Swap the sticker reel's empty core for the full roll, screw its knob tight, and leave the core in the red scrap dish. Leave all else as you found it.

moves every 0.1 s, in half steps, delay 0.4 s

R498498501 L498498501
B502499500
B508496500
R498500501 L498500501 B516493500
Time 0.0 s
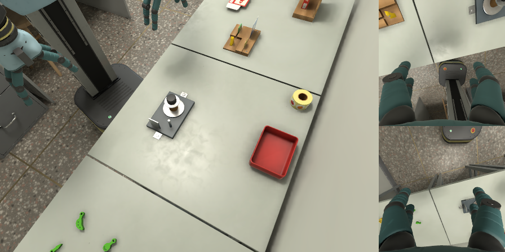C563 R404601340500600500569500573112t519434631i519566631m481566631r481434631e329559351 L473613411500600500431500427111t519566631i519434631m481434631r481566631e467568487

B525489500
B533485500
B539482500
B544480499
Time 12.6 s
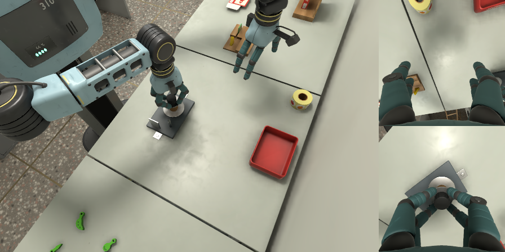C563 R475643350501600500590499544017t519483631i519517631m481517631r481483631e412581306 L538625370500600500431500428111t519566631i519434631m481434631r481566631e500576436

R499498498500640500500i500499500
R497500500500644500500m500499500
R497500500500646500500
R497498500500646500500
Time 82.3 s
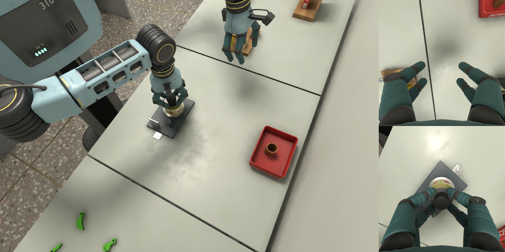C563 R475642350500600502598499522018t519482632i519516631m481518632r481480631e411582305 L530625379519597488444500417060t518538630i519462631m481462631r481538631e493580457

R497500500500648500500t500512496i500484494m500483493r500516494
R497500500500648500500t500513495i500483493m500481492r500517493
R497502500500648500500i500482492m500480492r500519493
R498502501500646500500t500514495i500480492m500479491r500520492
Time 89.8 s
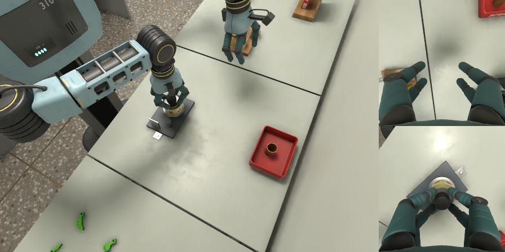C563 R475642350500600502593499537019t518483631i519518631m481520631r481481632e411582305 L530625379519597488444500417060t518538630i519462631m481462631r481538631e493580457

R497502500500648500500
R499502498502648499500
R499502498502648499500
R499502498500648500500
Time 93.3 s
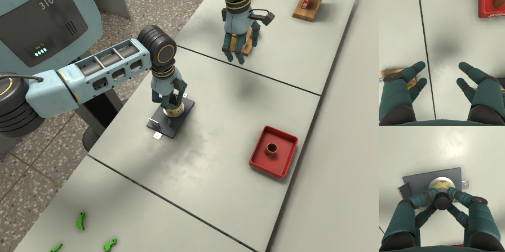C563 R475643350500600502560499580018t518484630i519518631m481517631r481483631e412577306 L530625379519597488444500417060t518538630i519462631m481462631r481538631e493580457

hold
R497500500i500475488m500476489r500526488
R498500501503498500500t500510496i500482492m500483493r500518492
R498500501503490500500t500501499i500494498m500495498r500505498
R498498501501478502500t500495501i500503500m500504501r500497500
R498498501500452500500t500494501i500504500m500505501r500496500
R497498500500424500500t500494501i500505500m500506501r500495500
R497500500500394500500t500498500i500503500
R497498500500372500500i500501500m500501500r500499500
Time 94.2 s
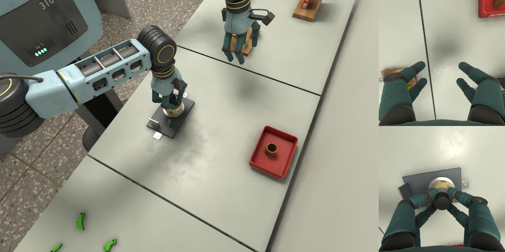C563 R475643350500600502559498581018t518484630i519518631m481517631r481482631e412578306 L530625379519597488444500417060t518538630i519462631m481462631r481538631e493580457

R497498500500360500500
R497498500502356499500
R497500500502354499500
R497500500500354497500
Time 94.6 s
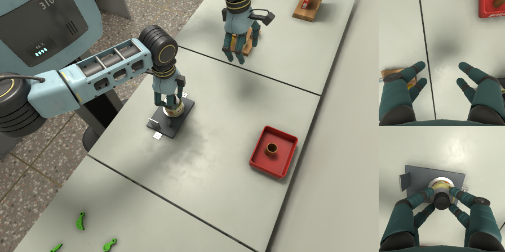C563 R475643350499600502533498594027t519478631i519522631m481521631r481478631e412578306 L530625379519597488444500417060t518538630i519462631m481462631r481538631e493580457

R497500500499354498500
R496498501499354498500
R496498501500354500500
R497498500500354500500
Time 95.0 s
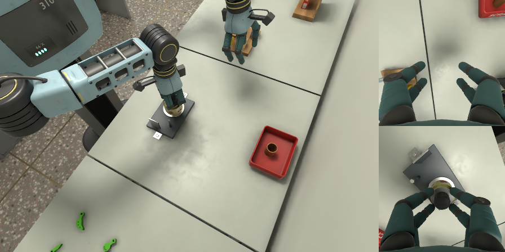C563 R475642350498600501457498590028t519478631i519522631m481522631r481478631e412579307 L530625379519597488444500417060t518538630i519462631m481462631r481538631e493580457

R497498500502354499500
R497500500500354497500
R497500500500354497500
R497500500499354498500
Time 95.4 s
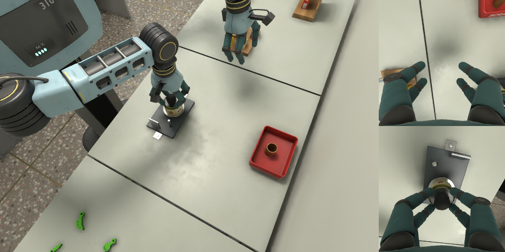C563 R475643350498600499402498518028t519478631i519522631m481522631r481478631e412580307 L530625379519597488444500417060t518538630i519462631m481462631r481538631e493580457

R497498500500354500500
R497498500500354500500
R496498498500354500500
R496500498502354499500
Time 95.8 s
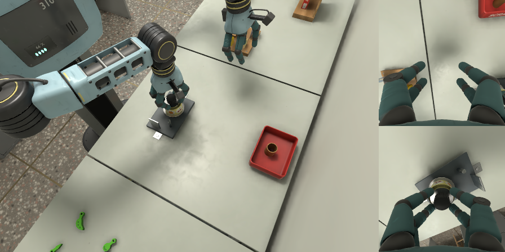C563 R475643350500600498420499439028t519478631i519522631m481522631r481478631e412580307 L530625379519597488444500417060t518538630i519462631m481462631r481538631e493580457

R497500500502354499500
R497500500502354499500
R497498500500354500500
R497498500499354498500
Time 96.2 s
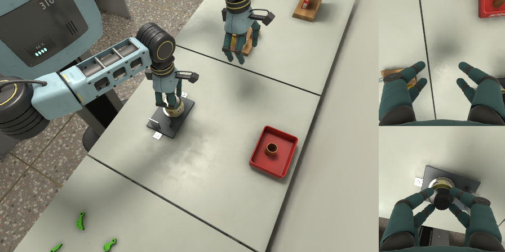C563 R475643350502600499491499400028t519478631i519522631m481522631r481478631e412581306 L530625379519597488444500417060t518538630i519462631m481462631r481538631e493580457

R497498500499354498500
R497498500502354499500
R497500500500354500500
R497502500500360500500
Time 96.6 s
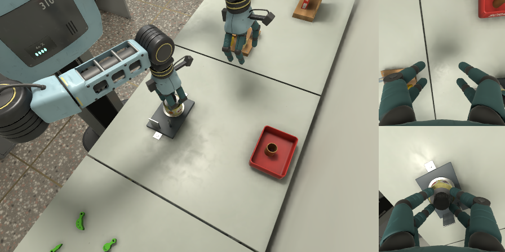C563 R475643350502600501568499427028t519478631i519522631m481522631r481478631e411581305 L530625379519597488444500417060t518538630i519462631m481462631r481538631e493580457

R497502500500400500500
R497500500500444500500
hold
hold
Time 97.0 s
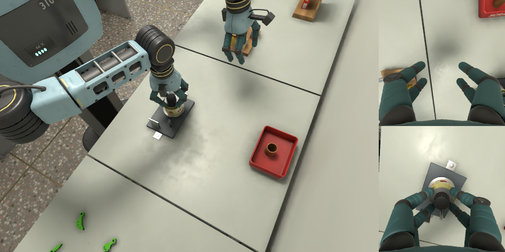C563 R475643350501600502600499501028t519478631i519522631m481522631r481478631e411582305 L530625379519597488444500417060t518538630i519462631m481462631r481538631e493580457

hold
hold
Rt500505500i500495500m500494500r500505500
R497500500500504500500
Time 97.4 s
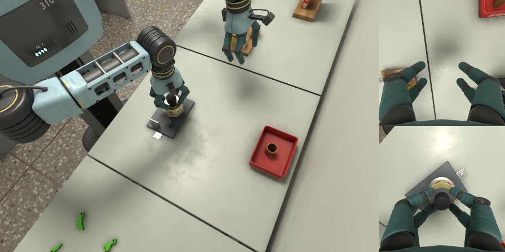C563 R475643350500600503590499544028t519478631i519522631m481522631r481478631e411582305 L530625379519597488444500417060t518538630i519462631m481462631r481538631e493580457

R497500500500514500500t500505500i500495500m500494500r500505500
R497500500500528500500t500505500i500495500m500500499r500505500
R497500500500550500500t500505500i500495500m500500499r500505500
R497500500500574500500t500503499i500495499m500492498r500505499
R498502501500604500500t500509496i500485494m500482494r500515494
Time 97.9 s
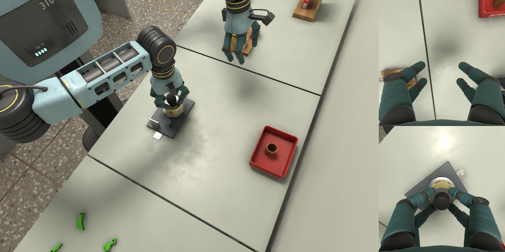C563 R475643350500600502590499544022t519481631i519519631m481519632r481481631e411582305 L530625379519597488444500417060t518538630i519462631m481462631r481538631e493580457

R498502501500626500500t500515493i500476489m500474489r500523489
R497502500500640500500t500517492i500474487m500473487r500526487
R497502500500646500500
R497502500500646500500
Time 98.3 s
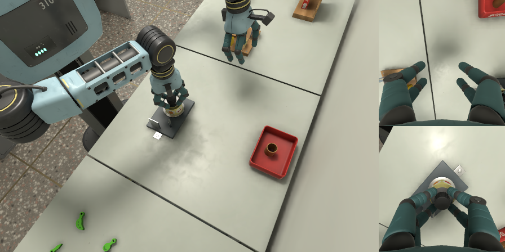C563 R475643350500600502596499527017t519484632i519517632m481519631r481483632e411582305 L530625379519597488444500417060t518538630i519462631m481462631r481538631e493580457

R497502500500648500500
R497502500500648500500
R498502501500648500500
R498502501500648500500
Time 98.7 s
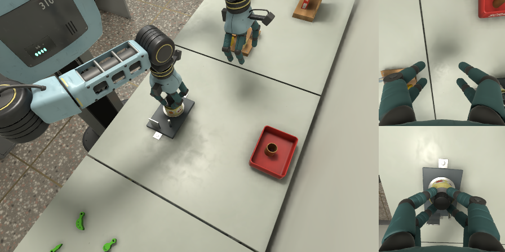C563 R475643350502600501591499459016t519484631i519516631m481516631r481484631e411582305 L530625379519597488444500417060t518538630i519462631m481462631r481538631e493580457

R498502501500648500500
R499502498500648500500
R499502498500646500500
R499502498500646500500
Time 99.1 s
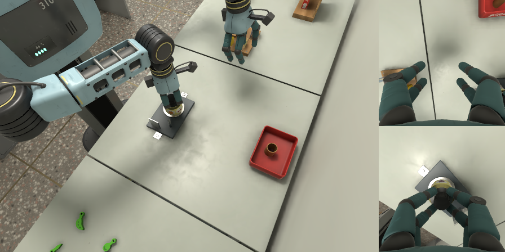C563 R475643350502600499521499402016t519484631i519516631m481516631r481484631e411581305 L530625379519597488444500417060t518538630i519462631m481462631r481538631e493580457

R499502498500648500500
R499502498500648500500
R499502498500648500500
R499502498500648500500
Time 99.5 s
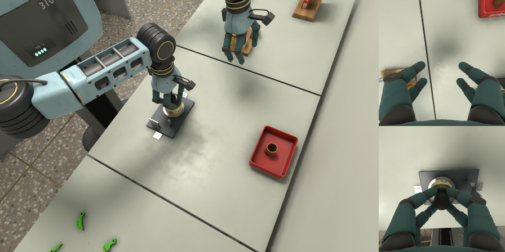C563 R475643350501600498441499419016t519484631i519516631m481516631r481484631e412580306 L530625379519597488444500417060t518538630i519462631m481462631r481538631e493580457

R499502498500648500500
R499502498500648500500
R497502500500648500500
R497502500500648500500
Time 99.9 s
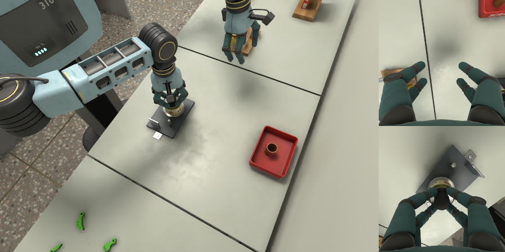C563 R475643350499600499401499489016t519484631i519516631m481516631r481484631e412580307 L530625379519597488444500417060t518538630i519462631m481462631r481538631e493580457

R497502500500648500500
R497502500500646500500
R497502500500646500500
R497502500501648502500
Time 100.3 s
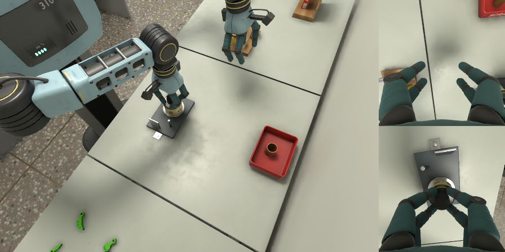C563 R475643350498600500425498566016t519484631i519516631m481516631r481484631e412580307 L530625379519597488444500417060t518538630i519462631m481462631r481538631e493580457

R497502500501640502500
R497502500501602502500
R497500500500556500500
R497500500500522500500
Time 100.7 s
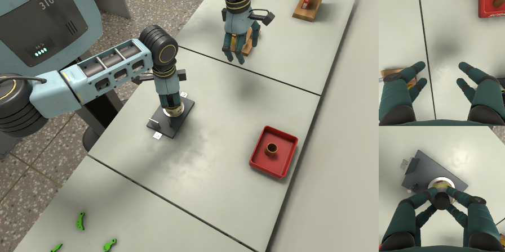C563 R475643350499600502499498600016t519484631i519516631m481516631r481484631e412579307 L530625379519597488444500417060t518538630i519462631m481462631r481538631e493580457

hold
hold
hold
Rt499515494i500477489m500477489r500523489
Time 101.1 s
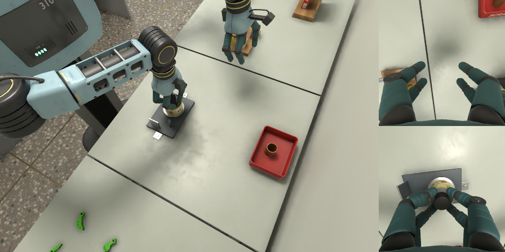C563 R475643350499600503558498581016t519484631i519516631m481516631r481484631e412578306 L530625379519597488444500417060t518538630i519462631m481462631r481538631e493580457

R497500500500496500500t499507497i500487494m500488495r500512494
R497500500500490500500t499498500i500500499m500501499r500499499
R497498500500478500500t499494501i500505500m500506500r500495500
R497498500500450500500t499493501i500506500m500507501r500494500
R497498500500422500500r500494501
R497498500500392500500t500498500m500503500r500497500
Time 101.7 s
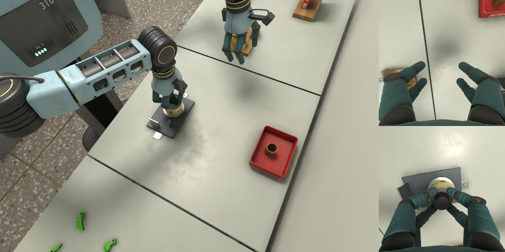C563 R475643350500600503560498580016t519484631i519516631m481516631r481484631e412578306 L530625379519597488444500417060t518538630i519462631m481462631r481538631e493580457

R497498500500372500500i500501500
R497500500500360500500t500501500m500499500r500501500
R497500500502356499500m500499500
R496500501502354499500
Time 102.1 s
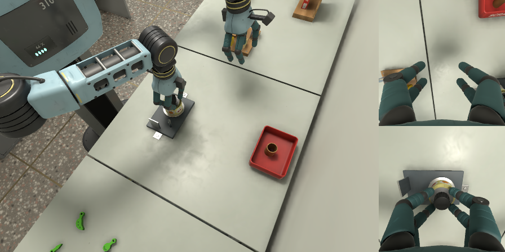C563 R475643350499600502540498592027t518478631i519521631m481521631r481479631e412578306 L530625379519597488444500417060t518538630i519462631m481462631r481538631e493580457

R496498501500354497500
R497498500499354498500
R497498500499354498500
R498498501500354500500
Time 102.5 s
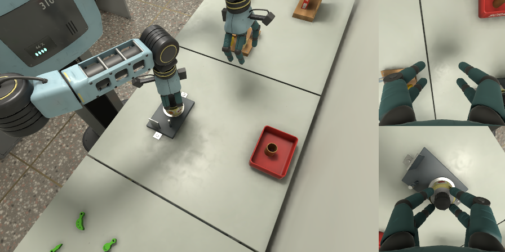C563 R475643350497600501466498594028t518478631i519522631m481522631r481478631e412579307 L530625379519597488444500417060t518538630i519462631m481462631r481538631e493580457

R497500500500354500500
R497500500502354499500
R497502500500362497500
R497502500500400497500
